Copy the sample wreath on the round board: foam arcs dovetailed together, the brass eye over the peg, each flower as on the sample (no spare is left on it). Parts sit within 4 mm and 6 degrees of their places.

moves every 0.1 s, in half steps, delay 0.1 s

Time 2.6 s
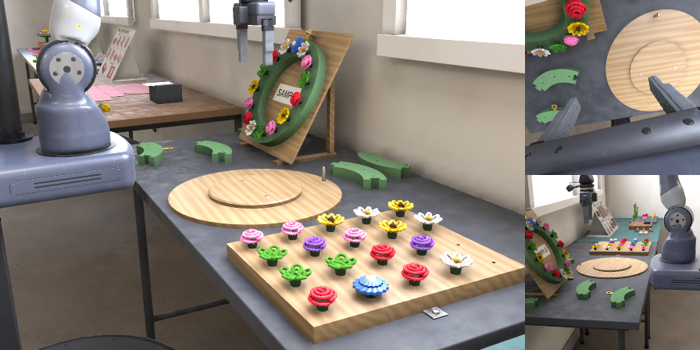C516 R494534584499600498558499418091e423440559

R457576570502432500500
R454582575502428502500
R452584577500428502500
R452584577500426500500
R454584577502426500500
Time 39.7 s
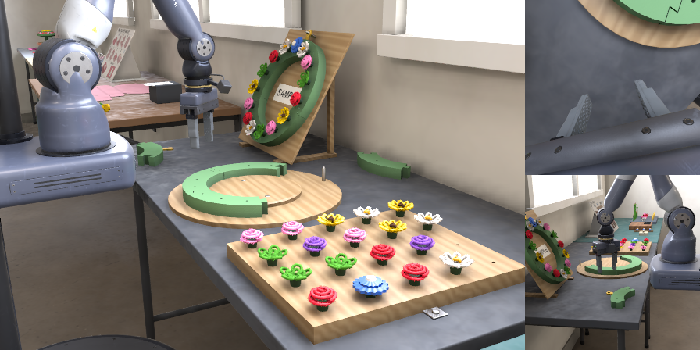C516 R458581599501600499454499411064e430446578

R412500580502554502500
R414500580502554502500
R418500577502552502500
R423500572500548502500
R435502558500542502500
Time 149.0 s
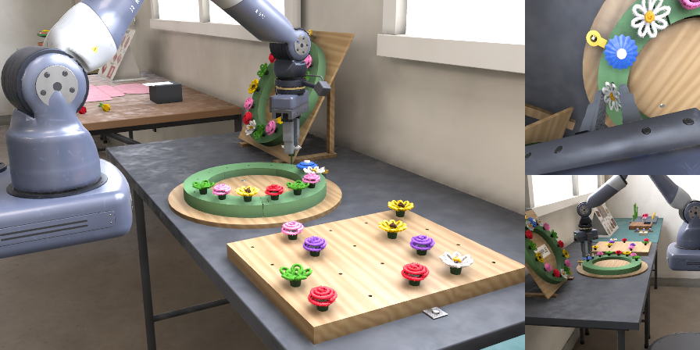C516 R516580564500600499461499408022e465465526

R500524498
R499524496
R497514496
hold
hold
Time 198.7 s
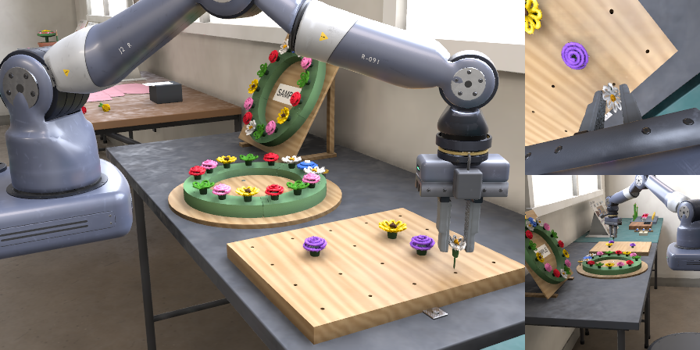C516 R565580436500600500600500491023e491489461

R423470572
R413490584
R411496586
R411498586500500502500
R409498587
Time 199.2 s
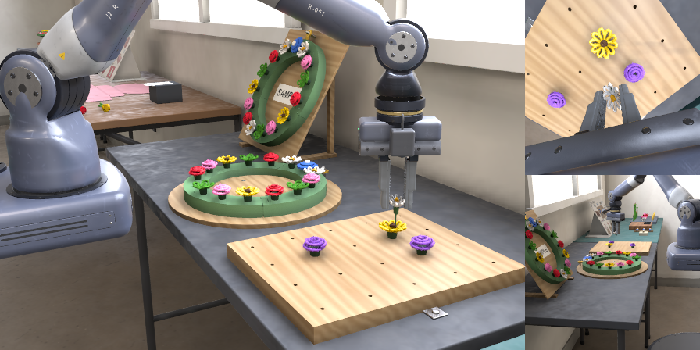C516 R546572455501600499600499491022e478466471

R409500587
R411500584
R413500584
R413500584
R411498586
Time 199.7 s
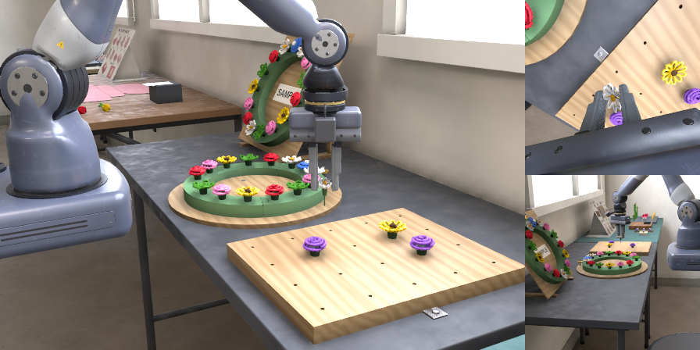C516 R522572478500600499600500491022e464453482

R411498586
R413500584
R413500584
R413500586
R413500584
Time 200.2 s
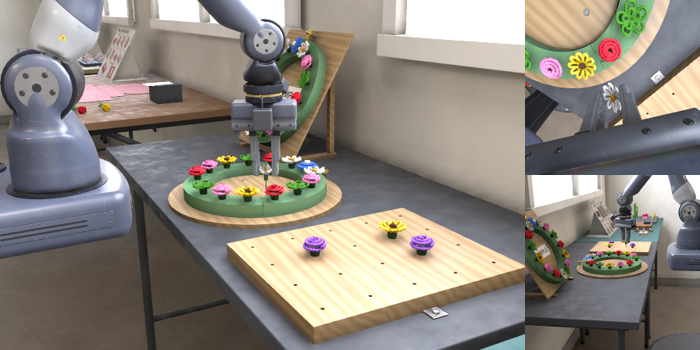C516 R498572501500600499600500491022e450445493

R413500584
R415498584
R417500583
R422502578
R438516563
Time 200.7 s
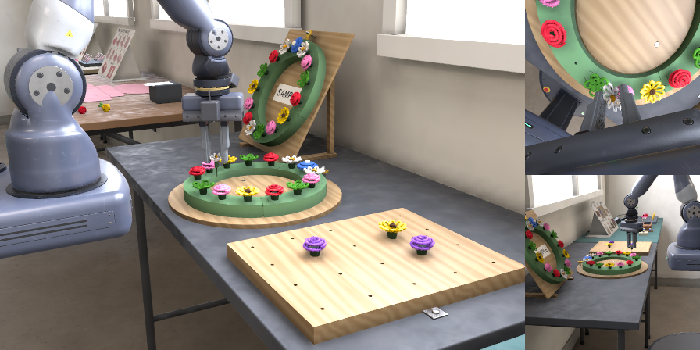C516 R473572525501600499600499491022e436441503

R455530546
R478536524
R491534510
R498530500
R500528500
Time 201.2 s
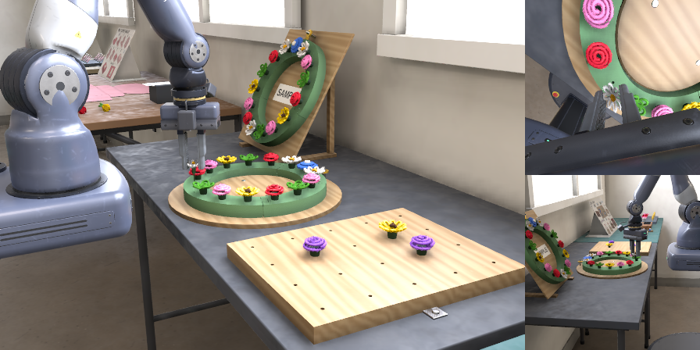C516 R464580533500600499600500491022e439444511

R502526498
R500524498
R500516498
hold
hold
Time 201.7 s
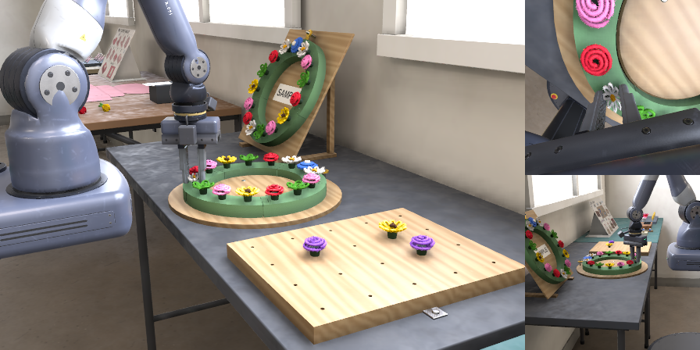C516 R464586533500600499600500491022e444448515

hold
hold
R502502498
hold
R502502498
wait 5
R500500498
hold
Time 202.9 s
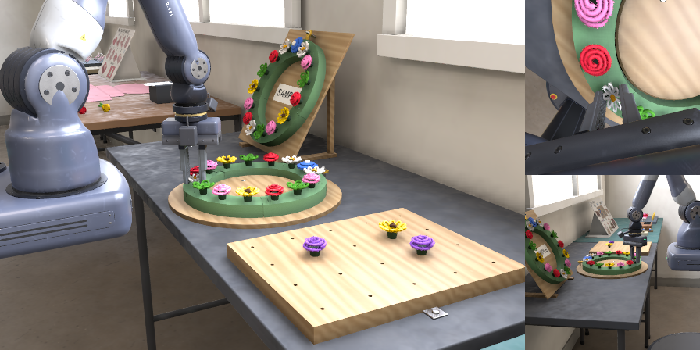C516 R465586533500600499600500491022e445448516

hold
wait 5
R500500500500500500534
hold
hold
hold
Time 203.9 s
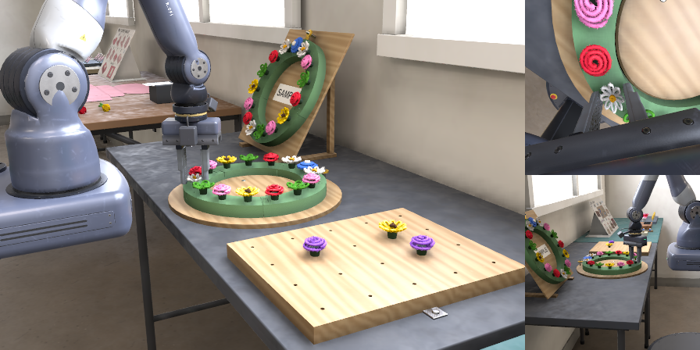C516 R465586533500600499600500491037e445448516

hold
hold
R500494498
R500472498
R498444498
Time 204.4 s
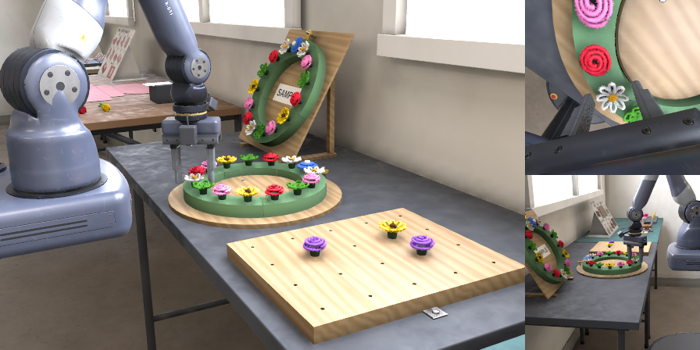C516 R465585533500600499600500491056e444448515

R493412497
R486392492
R476396488
R471414487
R474438488
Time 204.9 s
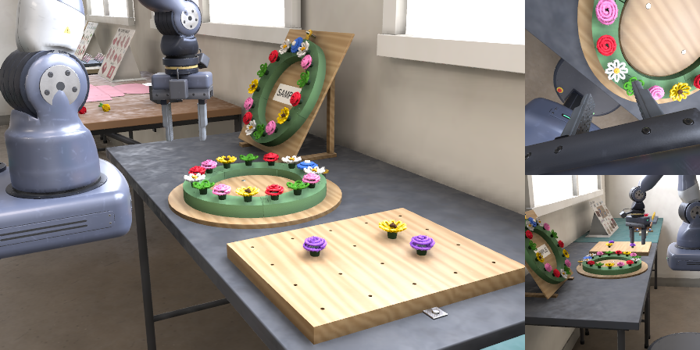C516 R461561531500600500600499491056e424438497

R482464491
R491482495
hold
hold
hold
